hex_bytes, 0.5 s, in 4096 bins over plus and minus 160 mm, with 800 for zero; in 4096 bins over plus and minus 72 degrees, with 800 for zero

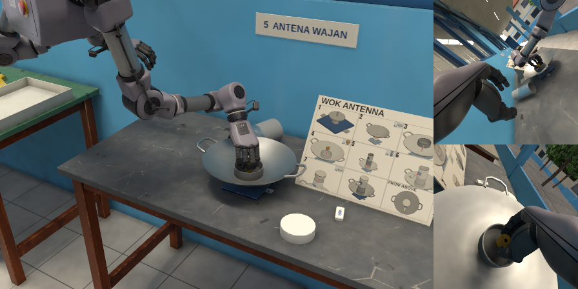R 88 774 1273, -1 100 0, 36 1 -93, 27, tips 16 25 124, 22 68 126, 5 67 126, -12 61 122, -31 61 110. L -278 573 1609, 54 84 -5, -73 50 46, 49, tips 15 -15 124, 23 -79 125, 5 -79 125, -14 -79 122, -35 -80 109. Base. Camera 1642, -1 49 87, 100 2 0

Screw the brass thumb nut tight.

7FE8077F77FA7FF198A1A7F07F58008028058018008167F87FA8698007EE8648008008008008008008007A2800800800800800800800800800800800800800800800800800800
